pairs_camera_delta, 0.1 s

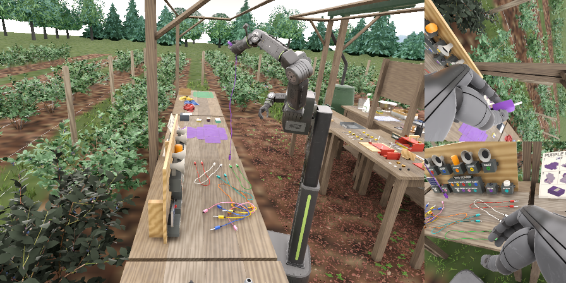R 416 -198 2177, 12 88 -46, -99 13 -1, 21, tips 12 23 105, 18 56 105, 3 57 105, -10 57 102, -23 58 92. L 104 -545 1546, -35 -45 82, 68 -73 -11, 3, tips 13 -28 104, 13 -48 105, 5 -38 52, -8 -37 47, -18 -35 43. Base. Camera 1739, 5 -93 -35

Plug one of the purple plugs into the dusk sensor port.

R: position x=+0 y=+0 z=+0 rotation rx=+0.1 ry=+0.0 rz=+0.0 grip=+1 thumb thumb_x=+0 thumb_y=+0 thumb_z=+0 index index_x=+0 index_y=+0 index_z=+0 middle middle_x=+0 middle_y=+0 middle_z=+0 ring ring_x=+0 ring_y=+0 ring_z=+0 little little_x=+0 little_y=+0 little_z=+0 | L: position x=+0 y=+0 z=+0 grip=-3 thumb thumb_x=+2 thumb_y=-10 thumb_z=-3 index index_x=+2 index_y=+11 index_z=-4 middle middle_x=+0 middle_y=+0 middle_z=+0 ring ring_x=+0 ring_y=+0 ring_z=+0 little little_x=+0 little_y=+0 little_z=+0 | base forward=+0 left=+0 turn_left=+0.0
